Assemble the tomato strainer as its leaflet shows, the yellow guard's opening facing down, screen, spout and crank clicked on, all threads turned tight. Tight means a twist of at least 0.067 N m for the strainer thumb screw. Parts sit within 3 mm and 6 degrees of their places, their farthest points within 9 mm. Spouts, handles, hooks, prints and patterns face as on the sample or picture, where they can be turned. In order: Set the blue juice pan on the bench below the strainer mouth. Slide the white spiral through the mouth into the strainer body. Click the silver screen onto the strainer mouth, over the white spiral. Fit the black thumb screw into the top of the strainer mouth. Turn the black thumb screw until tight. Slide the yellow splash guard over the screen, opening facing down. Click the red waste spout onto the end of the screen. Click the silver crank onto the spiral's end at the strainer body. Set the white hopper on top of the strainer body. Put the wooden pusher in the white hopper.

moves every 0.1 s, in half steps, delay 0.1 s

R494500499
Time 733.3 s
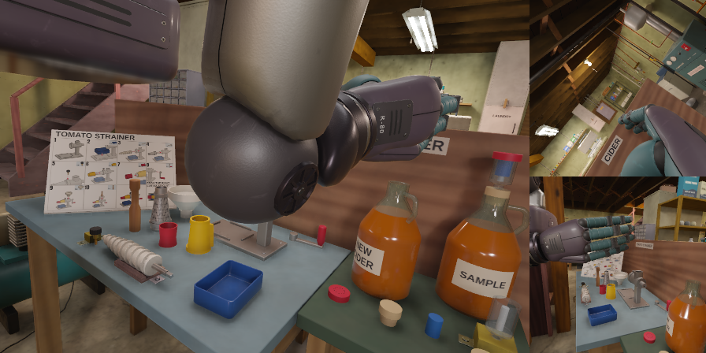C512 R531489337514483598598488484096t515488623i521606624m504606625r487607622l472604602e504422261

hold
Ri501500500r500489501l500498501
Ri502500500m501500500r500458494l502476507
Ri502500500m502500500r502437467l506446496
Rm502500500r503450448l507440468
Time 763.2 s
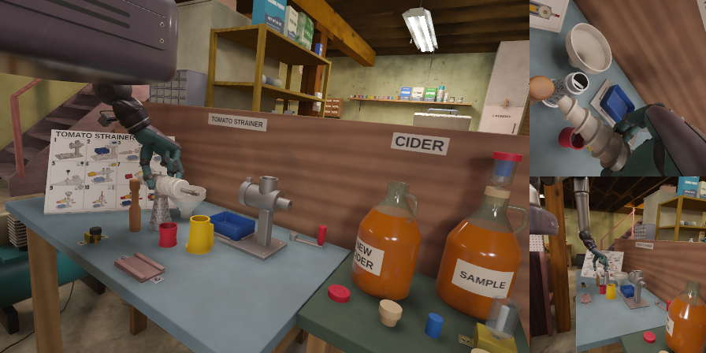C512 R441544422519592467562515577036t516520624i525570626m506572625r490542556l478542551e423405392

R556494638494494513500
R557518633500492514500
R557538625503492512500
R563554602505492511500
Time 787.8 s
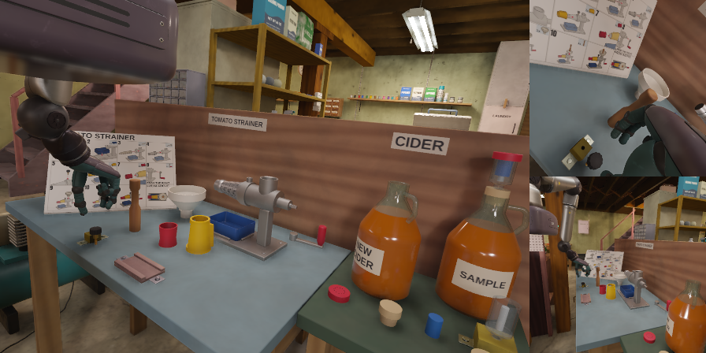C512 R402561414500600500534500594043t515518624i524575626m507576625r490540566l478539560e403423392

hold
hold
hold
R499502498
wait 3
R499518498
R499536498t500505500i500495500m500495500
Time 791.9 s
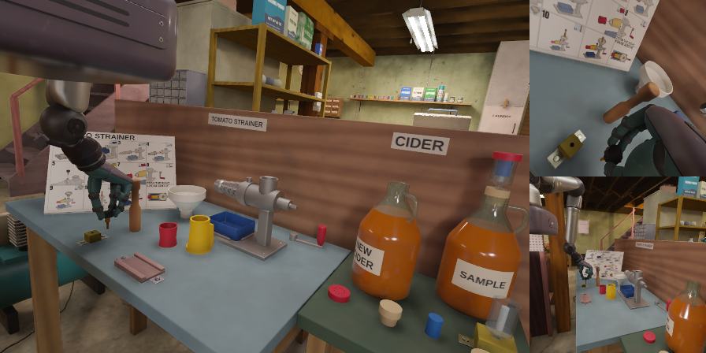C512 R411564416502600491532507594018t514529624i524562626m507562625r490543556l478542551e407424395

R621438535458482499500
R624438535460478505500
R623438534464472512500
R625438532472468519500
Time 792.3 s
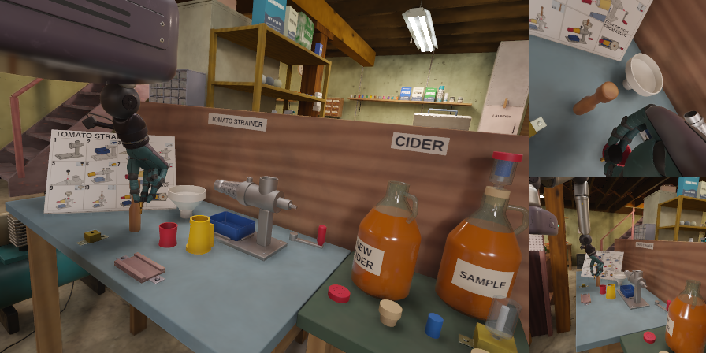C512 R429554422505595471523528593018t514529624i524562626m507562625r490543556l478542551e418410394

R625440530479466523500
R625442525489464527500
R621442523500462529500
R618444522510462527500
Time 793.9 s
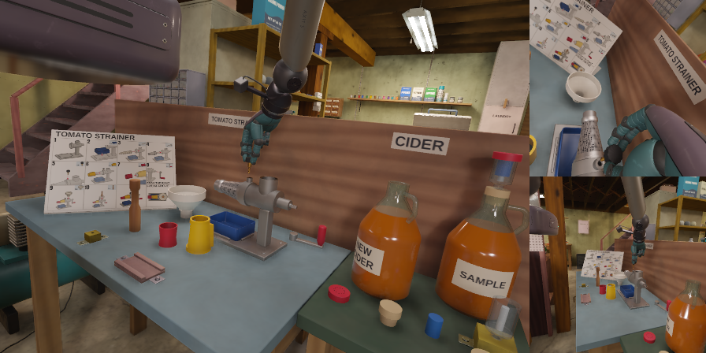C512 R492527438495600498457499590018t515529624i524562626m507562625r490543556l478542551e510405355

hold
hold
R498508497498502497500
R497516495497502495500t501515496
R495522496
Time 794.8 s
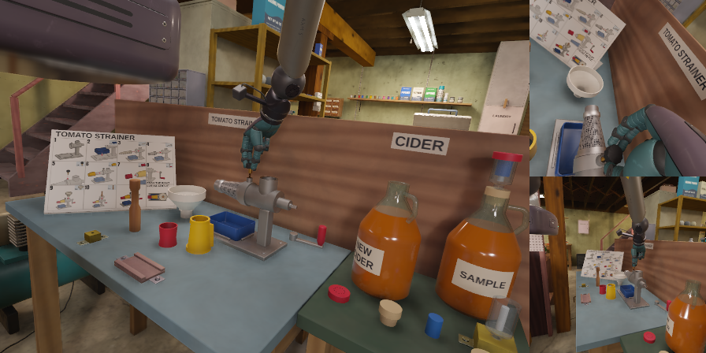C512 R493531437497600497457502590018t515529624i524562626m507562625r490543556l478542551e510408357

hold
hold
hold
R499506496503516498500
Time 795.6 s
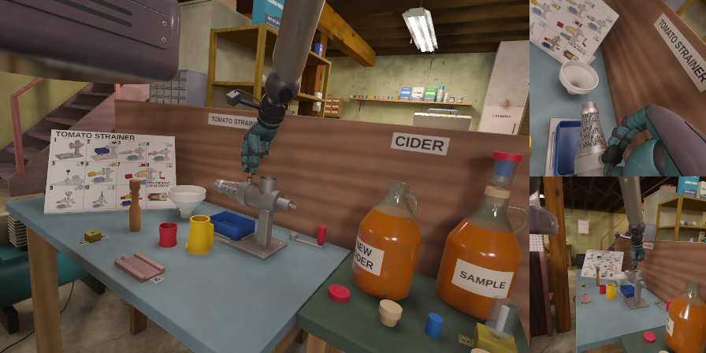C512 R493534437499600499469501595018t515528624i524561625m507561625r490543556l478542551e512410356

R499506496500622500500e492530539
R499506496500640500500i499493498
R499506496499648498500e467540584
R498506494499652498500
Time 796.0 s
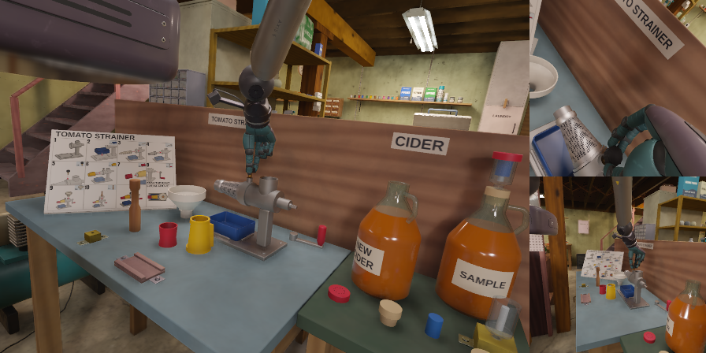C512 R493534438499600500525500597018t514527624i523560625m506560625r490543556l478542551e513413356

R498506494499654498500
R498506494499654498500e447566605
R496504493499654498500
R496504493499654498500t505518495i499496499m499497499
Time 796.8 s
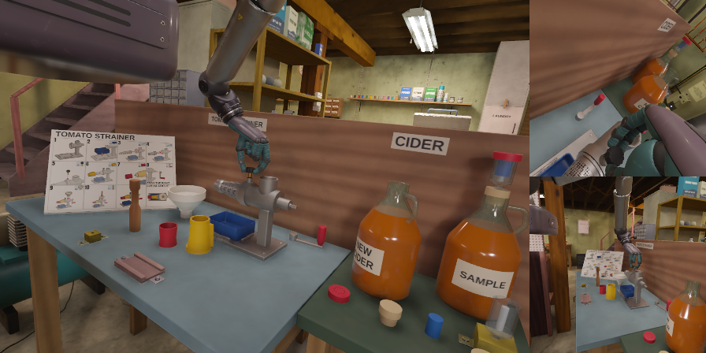C512 R493534438500600501595501470018t512528624i523560625m505562625r490543556l478542551e500426380

R497504495498654501500
R497504495498654501500
R497504495500654500500
R497504495500652500500t504515496i499491497m500493497
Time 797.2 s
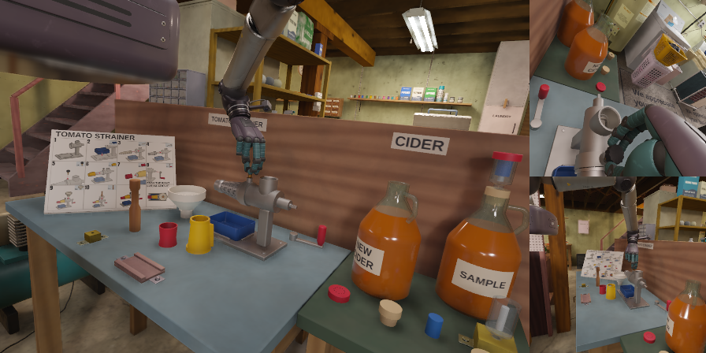C512 R493534437501600501543500410018t514530623i524562626m505563625r490543556l478542551e499438384

R499504496501652502500
R499504496501654502500
R499502496501654502500
R501502497501654502500
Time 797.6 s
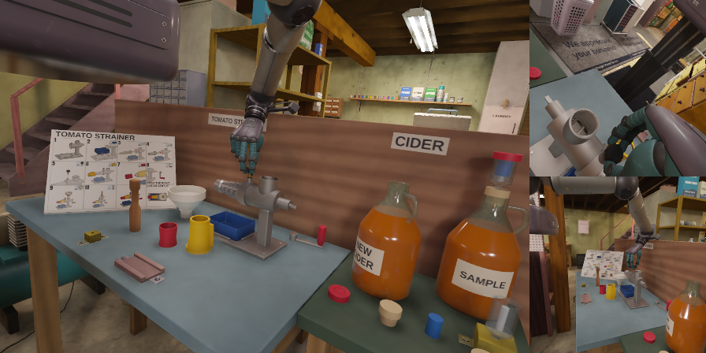C512 R492534437501600500465501407018t516529624i524562625m505562624r490543556l478542551e504445380

R501502497501654502500
R501502497501654502500
R501502497501654502500t501515496m500495499
R501502497501656502500
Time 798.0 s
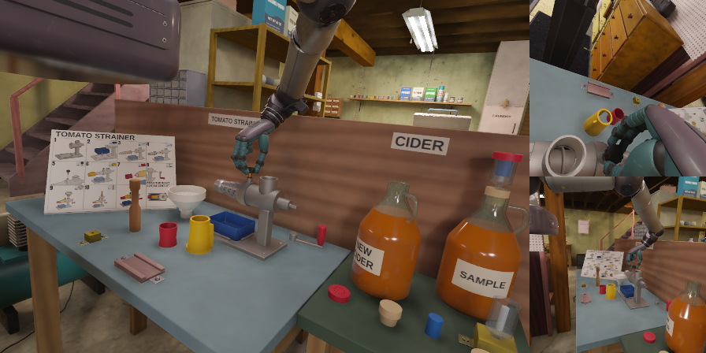C512 R492534437502600500408501461018t516529624i524562625m505562624r490543556l478542551e516446366

R501502497501656502500
R501502497501656502500
R501502497501652502500
R501502497503634501500e494424487
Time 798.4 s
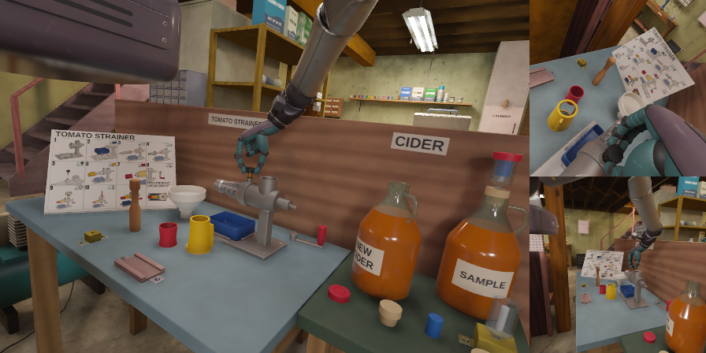C512 R492534437501600499409502541018t515529624i524562625m506562625r490543556l478542551e524440347

R501502497503610501500
R499502498504572502500
R499502498503540501500
hold
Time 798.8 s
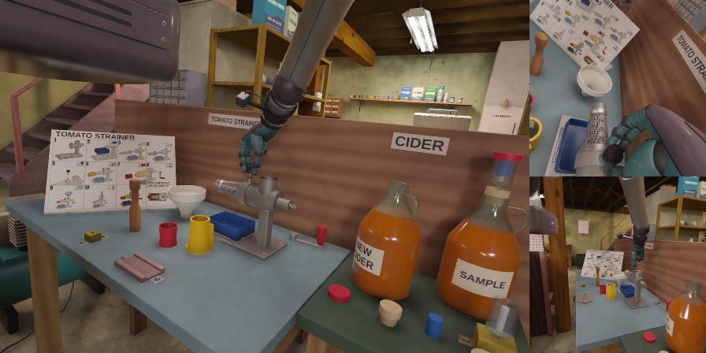C512 R493534437500600499450501587018t515529624i524562625m506562625r490543556l478542551e522424345

hold
hold
hold
Rt501511497i498493498m500496498
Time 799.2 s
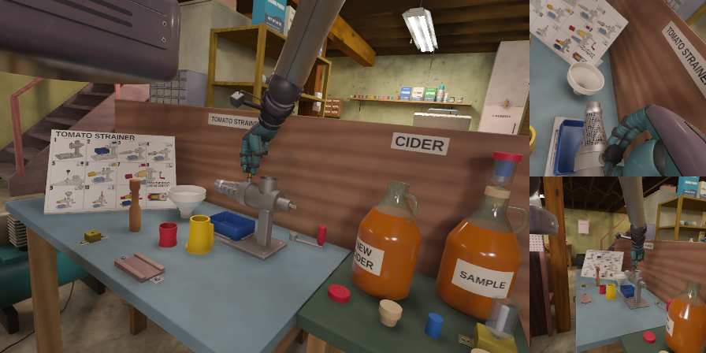C512 R493534437500600499457501590018t515529624i524562625m506562625r490543556l478542551e521421347

Rt500504499i499498499m500498499
Rt500499500i500501500m500501500
Rt500497500i500503500m500503500
Rt500495500i500505500m500505500
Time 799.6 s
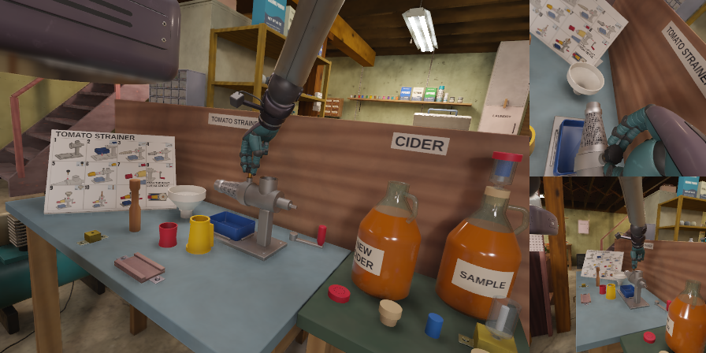C512 R493534437500600499457501590021t515527624i524563625m506563625r490543556l478542551e521421347

Rt500495500i500507500m500507500r500498504l500500503
Rt500498500r500499503l500499503
Ri500502500m501502500r500498507l501498506
R496500498500496500500r500499504l500499503
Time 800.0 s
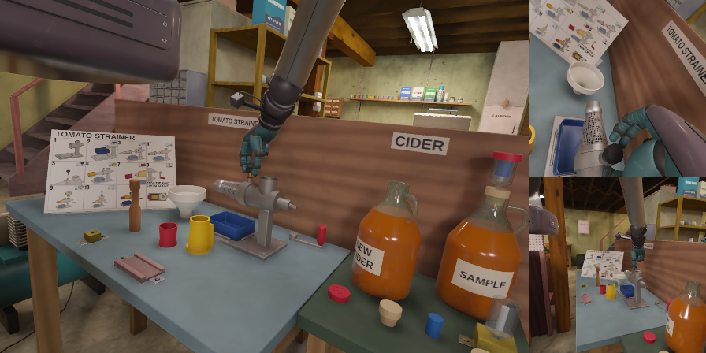C512 R493534437500600499457501590032t515523624i524570625m506570625r490542559l478541554e521421347

R496500498500476500500r500500504l500500503
R498500497500450500500r500500502l500500502
R501500497500414500500r500500502
R501500497501384502500r500500502
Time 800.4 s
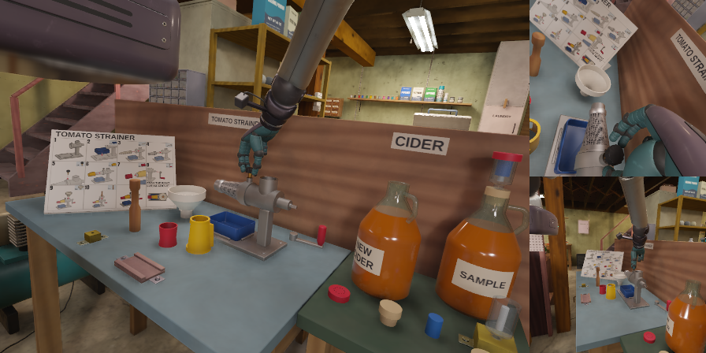C512 R492534437500600499444501583031t515523624i524570625m507569625r490541564l478540558e523426344

R501500497501366502500r500500502l500500501
R499500496501356502500r500499501
R496500493501352502500
R494498494499350503500l501499501
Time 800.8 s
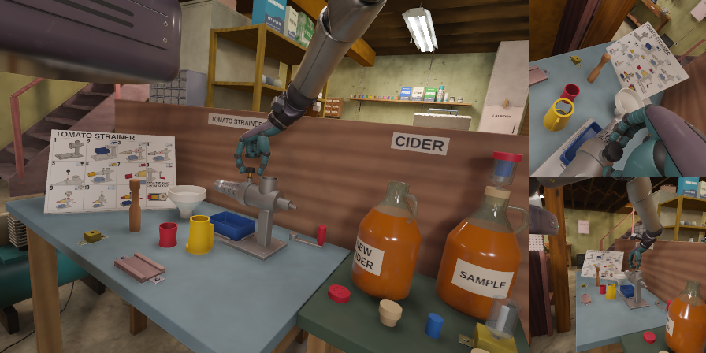C512 R493535438501600499404501528031t515523624i524570625m507569625r490540566l478540559e525445346

R494498494499350503500
R494498494498352501500
R494496494498352501500
R494496494497352499500
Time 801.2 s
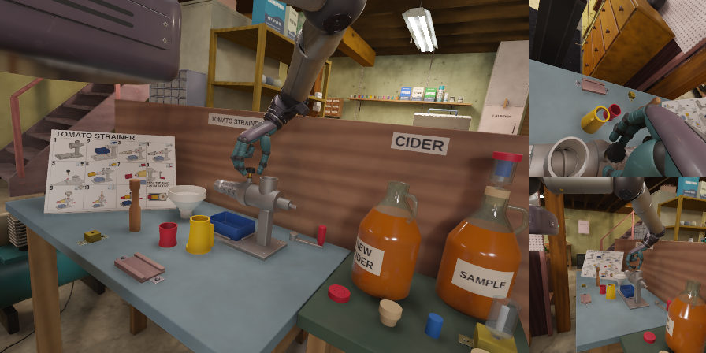C512 R493535437500600501413501451031t515523624i524570625m507569625r490540566l479539560e516450365

R495496496499350498500
R496496498499350498500
R497496499499350498500
R497496499501350497500
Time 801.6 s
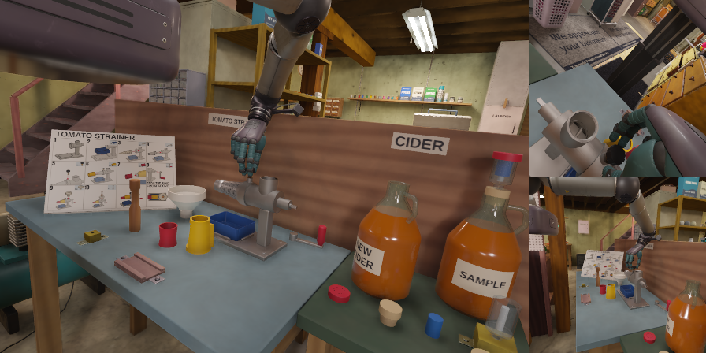C512 R493535437499600501474501404031t515523624i524570625m507569625r490540566l479539560e506448378

R497498499501350497500
R497498499501352497500
R499500498499352498500
R499498498499352498500
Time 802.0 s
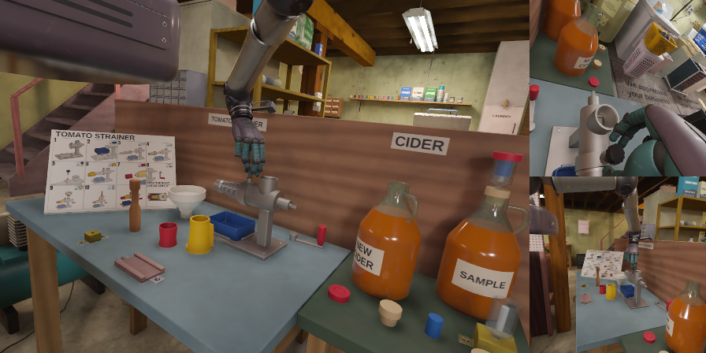C512 R493534437500600501550501414031t515523624i524570625m507569625r490540566l479539560e501440383

R499500496499352498500
R499500496500352500500
R498500494500352500500
R497500495500352500500e535456448
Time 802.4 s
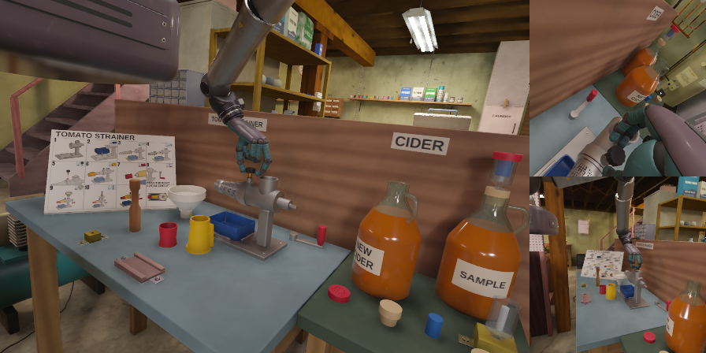C512 R493534438500600501597500476031t515523624i524570625m507569625r490540566l479539560e502430380

R497500495500352500500
R497500495500352500500
R496500493500352500500e549472422
R497500492500352500500e546478421
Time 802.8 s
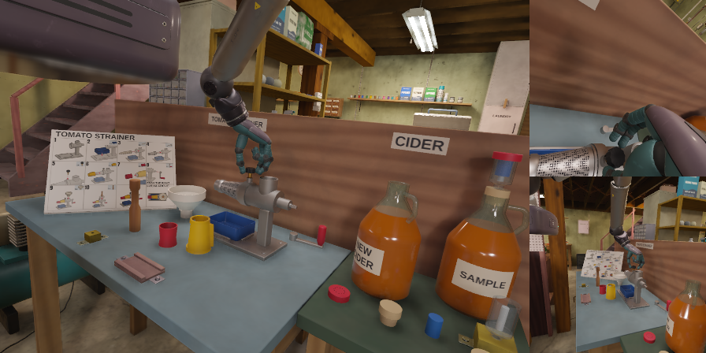C512 R493534438500600500585500552031t515523624i524570625m507569625r490540566l479539560e507420370

R498502489501352502500
R499500491501352502500
R501502490501352502500
R500500493501352502500
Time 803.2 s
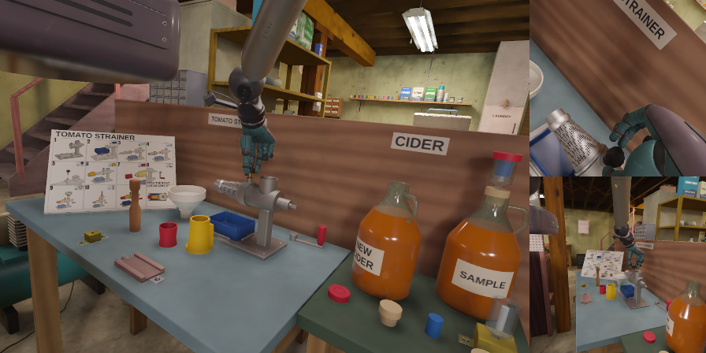C512 R492534438500600499522501598031t515523624i524570625m507569625r490540566l479539560e513414357

R502500492501354502500
R503500493501354502500
R504500492499354503500e474546577
R504500492498352501500t499501501e474568587
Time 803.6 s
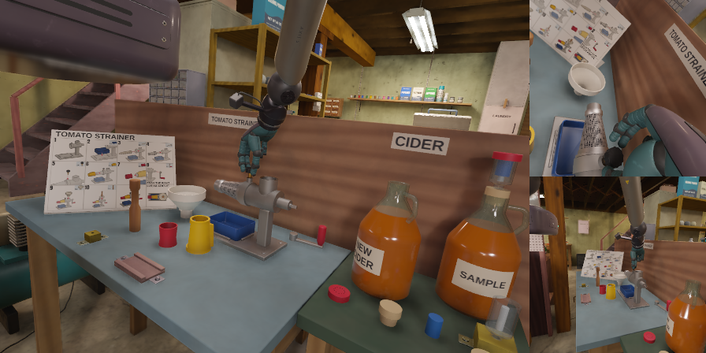C512 R492534438501600500446500584032t515523624i524570625m507569625r490540566l479539560e512411357

R503500493498352501500e469586598
R501500494498352501500
R501498494498354501500
R501498494498354501500t500500499
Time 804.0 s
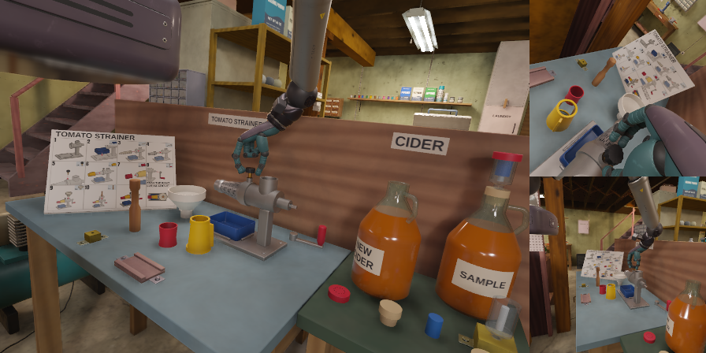C512 R492535437501600500402501520031t515524625i524570625m507569625r490540566l479539560e508418368

R499498496498354501500
R498498497498356501500t500507500i499495500m500496501
R498498497498372501500t500505500
R496498498497396499500t500505500i500495500m500495500
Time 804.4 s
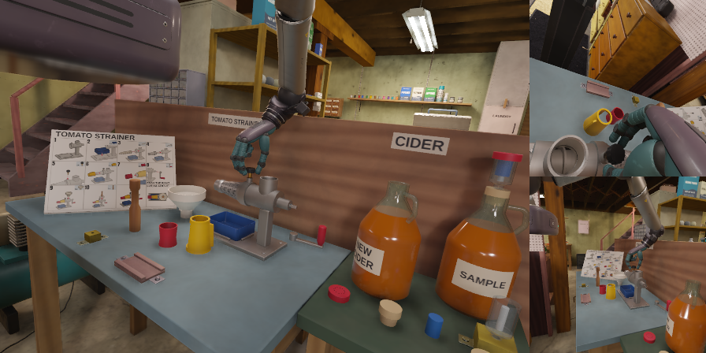C512 R493535437500600500416500445025t515527625i524567625m507568626r490540566l479539560e500427380

R496498498500432500500t501500500i500495500m500494500
R494500499500464500500i500495500m500499500
R496500498t499501500i500499500m500498500
R498500497500500500500t499508498i500498499m500496498l500500499
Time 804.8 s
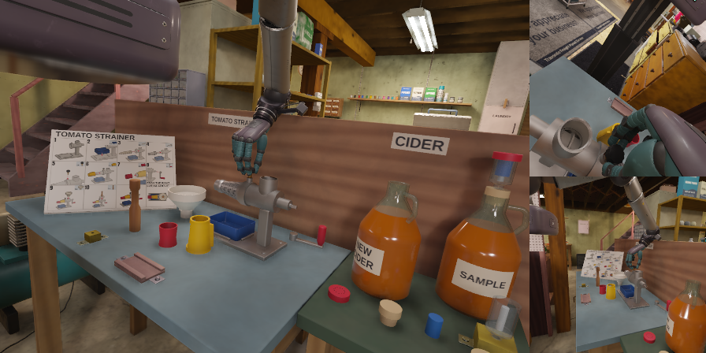C512 R493534437500600500442500418022t516527625i524563626m507565626r490540566l479539560e493429387

R498500497500522500500t500514496i499495498m499493497r500500497l500500497
R498500497500550500500t500515496i499493498m499493497l501500497
R498500497500586500500t500513496r500500497
R498500497502616499500t500513496i499493498m500492497r500500497l501501497
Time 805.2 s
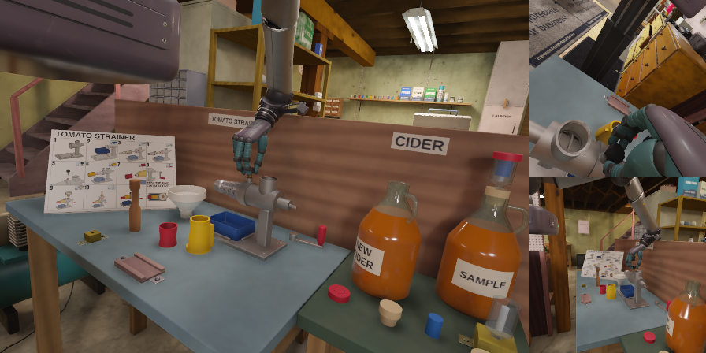C512 R493534437501600499432500427019t516530624i524563625m506564626r490540563l479539557e494429386

R497500499502636499500t499511497i499494498m500494498
R497498499501644502500r500500497l500500498
R500498500501648502500r500500497l500500498e550478438
R500498500501648502500l500500498
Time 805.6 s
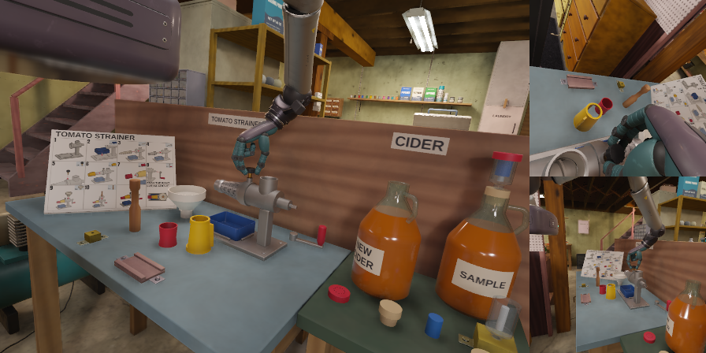C512 R493535437501600499401501488019t516529624i524562625m506563625r490540560l479539554e504424376

R500498500501648502500
R500498500502648499500t499514496r500501498l500501498
R500498500502648499500t499515495i498494498m500493497
R502498499502650499500t500517495i498493498
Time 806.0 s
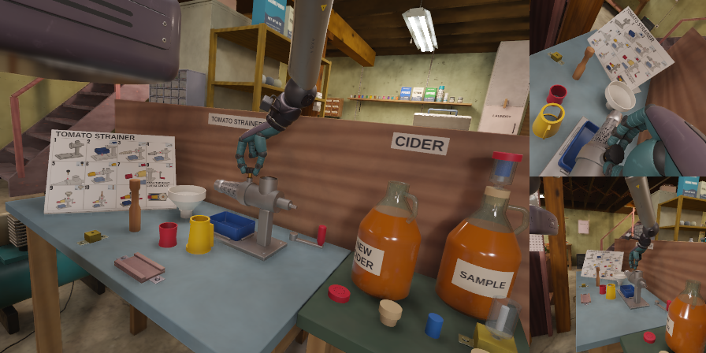C512 R492535437500600499422501562019t516529624i524562625m506563625r491540557l479540552e510415364

R502500499502650499500r499502499l500501499
R502500496502648499500
R502500496502648499500i499494498e511538512
R502500496501648497500e499546539
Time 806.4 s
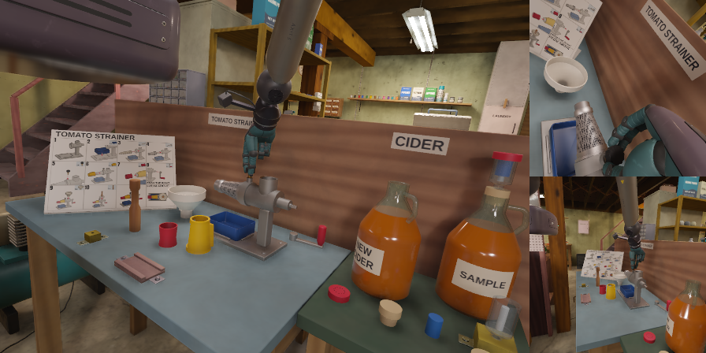C512 R492535438499600499490501600019t516528625i523561625m507562625r490542556l478541551e513412355

R501500494499648498500
R499500496499648498500e464544591
R499500496498646497500
R499498496498646497500e450558603
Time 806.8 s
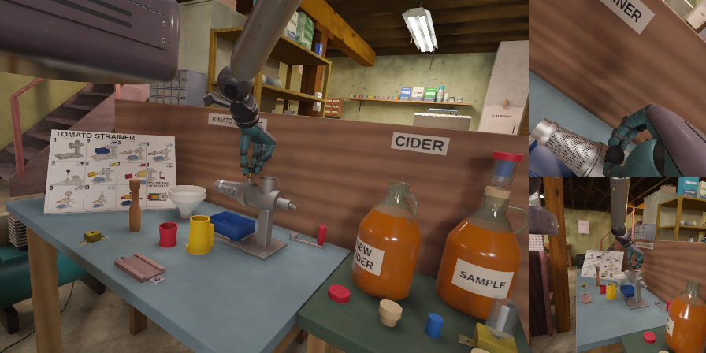C512 R493535438498600500564501576019t515528625i523561625m507562625r490542556l478541551e513417360

R499498496498646497500
R498498497498648497500
R498498497498648497500e453584581
R497498495499648498500
